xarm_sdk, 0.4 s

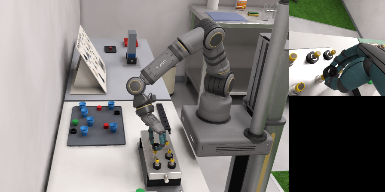R 347 237 133, 0 0 -100, -55 83 0, 20, tips 13 23 104, 20 56 105, 5 55 105. Base. Camera 546 1198 812, -14 -88 -45, -99 13 5
arm.set_servo_cartesian([347.2, 237.2, 132.9, 180.0, 0.0, -146.6])
arm.set_gripper_position(213)
arm.move_thumb(12.6, 22.8, 103.9)
arm.move_index(19.9, 56.2, 105.2)
arm.move_middle(5.0, 55.0, 104.6)
base.move(0.0, 0.0, 0.0)

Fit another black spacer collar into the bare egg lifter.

arm.set_servo_cartesian([348.3, 236.9, 115.4, 180.0, 0.0, -146.6])
arm.set_gripper_position(59)
arm.move_thumb(13.8, 39.9, 98.1)
arm.move_index(18.5, 46.1, 102.3)
arm.move_middle(4.9, 48.1, 101.8)
base.move(-0.2, 0.1, 0.0)
